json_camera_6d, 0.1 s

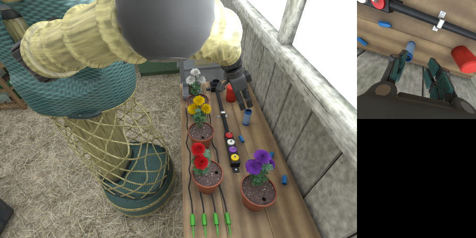R 274 -78 813, 44 62 64, -3 -71 70, 52. Camera 657, -9 -71 -70
{"arm": {"position": [0.274, -0.078, 0.813], "rotation": [-0.895, 0.330, 0.299, -0.026, -0.709, 0.705], "gripper": 0.052}}

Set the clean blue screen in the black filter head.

{"arm": {"position": [0.268, -0.062, 0.799], "rotation": [-0.890, 0.332, 0.311, -0.018, -0.708, 0.706], "gripper": 0.052}}
